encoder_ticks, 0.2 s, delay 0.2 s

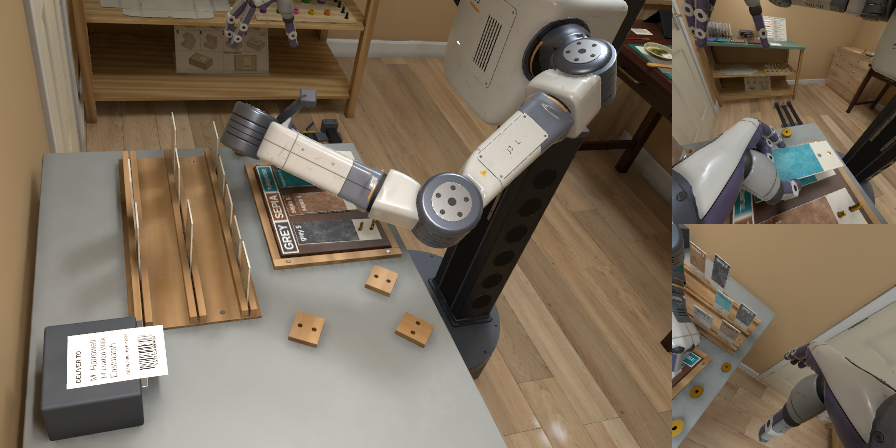R joints 92 41 -79 120 -118 92 -105, 520 -115 192, 0 0 -100, 100 0 0, 96, tips 15 -12 123, 21 106 124, 4 106 125, -13 107 122, -28 104 102. L joints 60 27 -59 74 113 -98 -31, 468 79 59, -66 1 -75, 1 100 0, 33, tips 15 -14 124, 15 -79 125, 6 -44 66, -10 -42 59, -22 -40 54. Torso joints 638. Camera 799 936 731, -33 -67 -67, -94 29 17
3099,2519,1151,3411,702,3092,858,96,15,-12,123,21,106,124,4,106,125,-13,107,122,-28,104,102,2731,2352,1382,2887,3337,937,1690,33,15,-14,124,15,-79,125,6,-44,66,-10,-42,59,-22,-40,54,638

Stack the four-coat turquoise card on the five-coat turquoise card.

3099,2519,1151,3411,702,3092,858,96,15,-12,123,21,106,124,4,106,125,-13,107,122,-28,104,102,2726,2350,1381,2883,3332,941,1685,18,15,-20,123,16,-73,125,6,-45,66,-11,-42,59,-21,-40,54,638
